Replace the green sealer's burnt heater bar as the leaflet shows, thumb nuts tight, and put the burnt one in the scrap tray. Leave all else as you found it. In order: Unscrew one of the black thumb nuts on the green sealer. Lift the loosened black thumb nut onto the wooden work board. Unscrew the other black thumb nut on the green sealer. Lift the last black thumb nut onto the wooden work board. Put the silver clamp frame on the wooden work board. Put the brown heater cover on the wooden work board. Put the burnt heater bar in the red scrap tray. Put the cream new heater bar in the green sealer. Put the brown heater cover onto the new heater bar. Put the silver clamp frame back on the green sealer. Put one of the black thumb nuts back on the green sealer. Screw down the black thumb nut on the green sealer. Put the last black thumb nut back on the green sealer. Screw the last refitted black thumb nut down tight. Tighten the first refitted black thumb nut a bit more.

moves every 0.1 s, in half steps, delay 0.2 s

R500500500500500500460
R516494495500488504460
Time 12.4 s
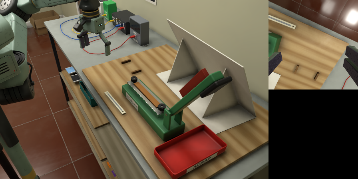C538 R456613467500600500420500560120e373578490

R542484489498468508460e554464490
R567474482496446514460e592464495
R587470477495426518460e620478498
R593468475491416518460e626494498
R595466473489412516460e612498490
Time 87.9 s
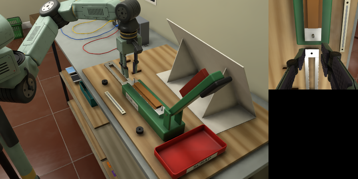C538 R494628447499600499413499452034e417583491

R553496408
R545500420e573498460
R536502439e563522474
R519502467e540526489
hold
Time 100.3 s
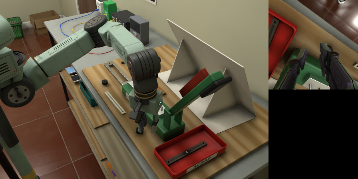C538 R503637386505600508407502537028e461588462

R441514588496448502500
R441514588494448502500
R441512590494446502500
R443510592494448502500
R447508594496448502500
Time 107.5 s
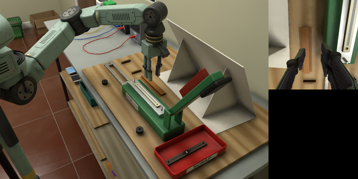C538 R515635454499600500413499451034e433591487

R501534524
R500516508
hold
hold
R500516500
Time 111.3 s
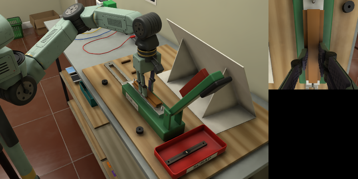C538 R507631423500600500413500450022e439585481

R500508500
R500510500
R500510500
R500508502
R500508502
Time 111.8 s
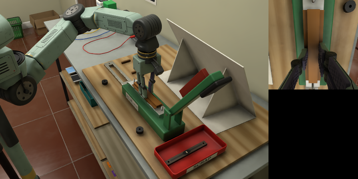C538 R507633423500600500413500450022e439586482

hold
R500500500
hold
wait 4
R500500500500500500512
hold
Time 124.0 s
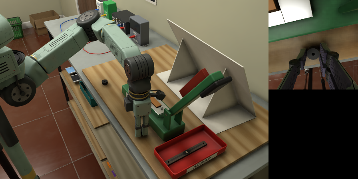C538 R500648391500600500529500404026e455587469

hold
R500494502
R500484502500494500500
R500462502500468500500e498494498
R500440504500442500500e496492498
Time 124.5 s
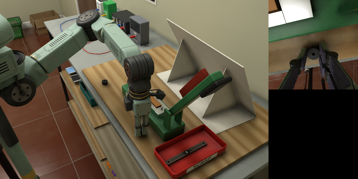C538 R500647391500600500531500405025e454587469

R502428508500428502500e490474496
R508426514500420502500e490472494
R523434519500414502500e496480494
R537446527500412502500e494474490
R549454530502410500500e497472484
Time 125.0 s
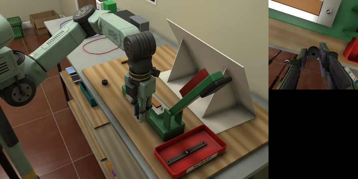C538 R502629394499600499582500443025e452582468

R553462530504410498500e507488484
R555480526502422498500e511494484
R555496520500434500500e511492482
R540514515500446498500e508496488
R526524507502456498500
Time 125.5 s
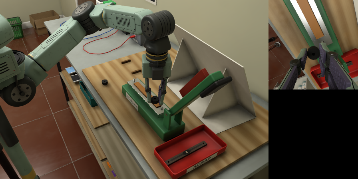C538 R516622401499600500599501514025e454578464

R512526504500476498500
R504520502
R500512502
R500504500
hold
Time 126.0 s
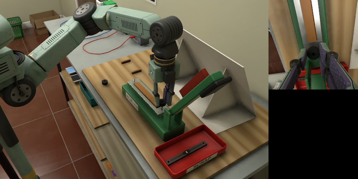C538 R519627402500600500594500534025e454579464

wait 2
R500502500
R500506500
R500510500
R500512500
R500512500
R500512500
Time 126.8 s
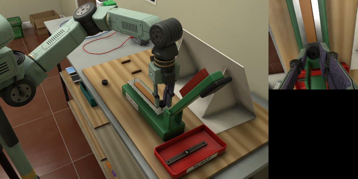C538 R519629402500600500594500534025e455580464

R500512500
R500510500
R500500500
hold
hold
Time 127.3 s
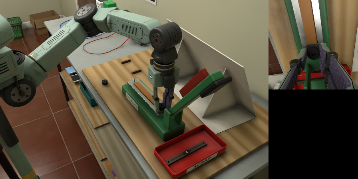C538 R519631402500600500594500534025e455580465

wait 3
R500500500500506502500
R500500500500544502500
R500500500500586500500
R500500500500606500500
R500500502500612500500
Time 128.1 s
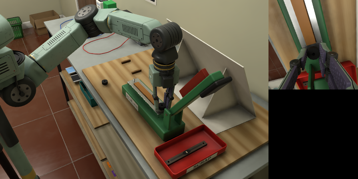C538 R519631402500600500600500504025e456583465

R500500502500612500500
R500500500500612500500e512532504
R500500500500612500500
R500500500500612500500
R500500500500610500500e500502500
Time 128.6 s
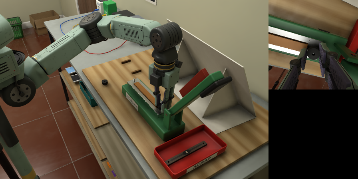C538 R519631402500600500556500417025e459590466

R500500500500612500500
R500500500500612500500
R500500500500612500500e498494500
R500500500500612500500
R500500500500612500500
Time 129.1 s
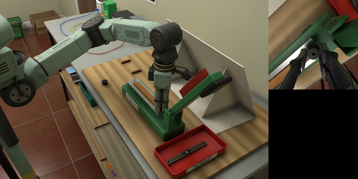C538 R519631402500600500459500409025e459591466

R500500500500612500500e498496500
R500500500500612500500e494486500
R500500500500612500500
R500500500500610500500e502504500
R500500500500610500500e500496498
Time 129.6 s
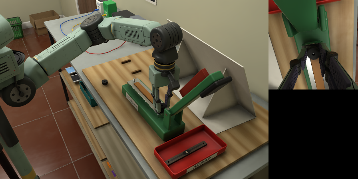C538 R519631402500600500401500487025e459591466

R500500500500612500500
R500500500500614500500e500500500
R500500500500612500500e498492500
R500500500500610500500
R500500500500610500500e504510500
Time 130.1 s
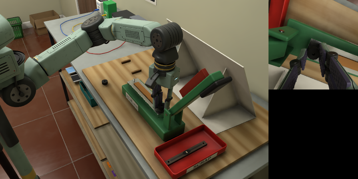C538 R519631402500600500437500577025e459591466

R500500500500614500500e498496500
R500500500500612500500
R500502500500612500500
R500502500500600500510
R500502500500546500509
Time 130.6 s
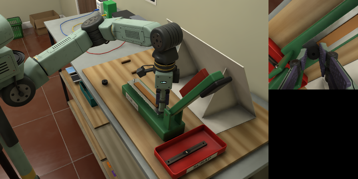C538 R519631402500600500531500595025e460593466

R500500500500478500500
R500498500500428500500
R500498500500400500500
R500500500500390500500
R500500502500390500500
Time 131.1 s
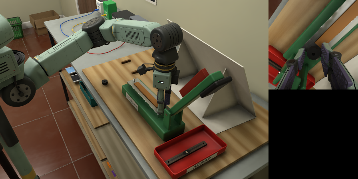C538 R519631402500600500510500600034e459591466

R500500500500388500500e486468498
R500500500500388500500
R500500500500390498500
R500500500500390498500
R500498500500388500500e496492500
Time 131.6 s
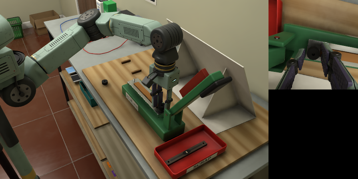C538 R519631402500600500421500561034e456584465

R500498500498386500500
R500500500498388500500e498496500
R500500500500390500500e500504502
R500500500500388500500
R500500500500388500500e502506502
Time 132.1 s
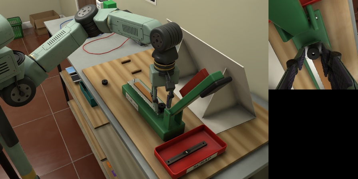C538 R519631402500600500406500466034e455582465

R500500500500390500500
R500502500500390500500e502506500
R500498500500388500500e502504500
R500500500500388500500e500502500
R500500500500388500500e502504500
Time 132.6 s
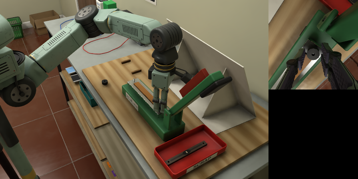C538 R519631402500600500480500402034e456582465

R500500500500386500500
R500500500500390500500e500498500
R500498502500390500500e502504502
R500500500500388500500e500500500
R500500500500390500500e500502500
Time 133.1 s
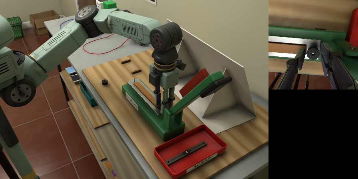C538 R519631402500600500573500431034e456582465

R500500500500388500500
R500500500500392500487
R500500500500412500500e492480496
R500500500500436500500
R500500500500466500500
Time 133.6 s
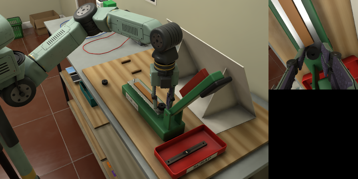C538 R519631402500600500598500519031e454579464

R500500500500488500500
hold
hold
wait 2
R500500500500544500500
R500500500500590500500
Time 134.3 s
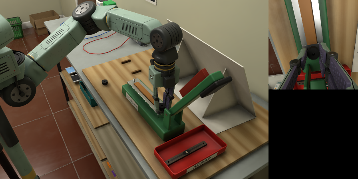C538 R519631402500600500594500534025e454578464

R500500500500610500500
R500500500500612500500
R500500500500612500500
R500500500500610500500
R500500500500610500500e512534504
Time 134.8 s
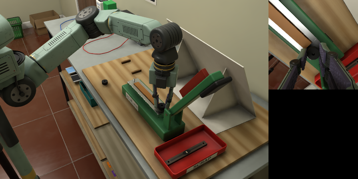C538 R519631402500600500589500454025e457585465

R500500500500612500500
R500500500500612500500
R500500500500612500500e504508500
R500500500500612500500e500496500
R500500500500612500500
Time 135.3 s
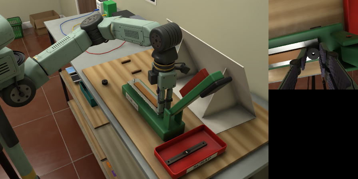C538 R519631402500600500509500400025e459591466

R500500500500610500500e500500500
R500500500500610500500e498494498
R500500500500614500500
R500500500500612500500e504508500
R500500500500612500500e500494498
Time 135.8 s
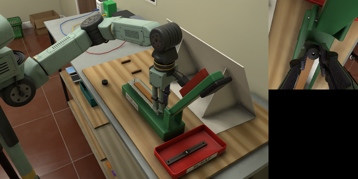C538 R519631402500600500420500440025e459591466

R500500500500614500500
R500500500500610500500e502504500
R500500500500610500500e498494500
R500500500500610500500
R500500500500612500500e500502500
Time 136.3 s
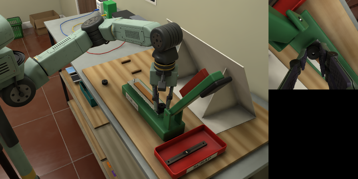C538 R519631402500600500407500536025e459591466

R500500500500610500500e496490500
R500500500500610500500
R500500500500614498500
R500500500500614500500e498498500
R500500500500612500500
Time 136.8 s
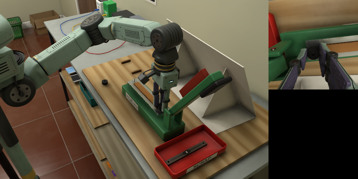C538 R519631402500600500481500598025e460592466

R500500500500600500510e500500500
R500500500500542500509
R500500500500478500500
R500500500500428500500
R500500500500402500500
